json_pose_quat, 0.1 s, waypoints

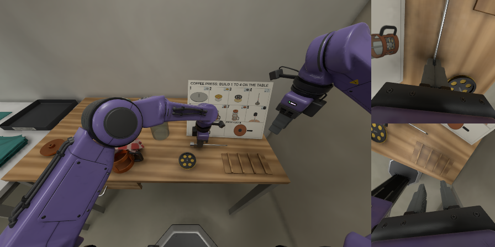R 401 -293 1121, 0 0 -100, 57 -82 0, 33. L 511 -73 873, 0 3 -100, -100 1 0, 5. Base. Head 0 45. Camera 132 -1 1403, 71 0 -71, 0 -100 0
{"right": {"position": [0.401, -0.293, 1.121], "rotation": [0.001, -0.954, -0.300, 0.001], "gripper": 0.033}, "left": {"position": [0.511, -0.073, 0.873], "rotation": [0.011, -0.703, 0.711, 0.012], "gripper": 0.005}, "base": [0.000, 0.000, 0.000], "head": [0.001, 0.787]}

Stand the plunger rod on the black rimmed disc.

{"right": {"position": [0.401, -0.292, 1.120], "rotation": [0.000, -0.955, -0.295, 0.002]}, "left": {"position": [0.511, -0.073, 0.892], "rotation": [0.018, -0.701, 0.713, 0.019], "gripper": 0.000}, "head": [0.019, 0.780]}
